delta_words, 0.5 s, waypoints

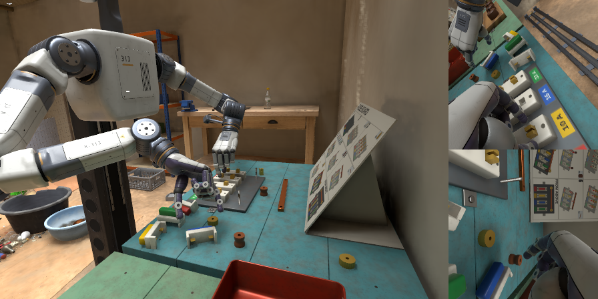R -67 271 505, 17 76 -62, 97 0 26, 53, tips 15 0 124, 15 93 126, 6 43 74, -10 41 66, -21 39 60. L -22 283 795, -1 100 -2, 36 2 93, 15, tips 15 -25 124, 15 -67 125, 6 -43 68, -10 -41 60, -21 -39 55. Base. Camera 1138, -1 25 97, 100 5 0

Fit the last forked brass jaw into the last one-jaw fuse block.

R left 1 down 18 near 18 tipnear 12 cw 2 tipright 3 close 1t500500500i500500500m500500500r500500500l500500500 L right 33 up 24 away 20 ccw 26 close 1t500498500i500500500m500499505r500499504l500500503 B500500500
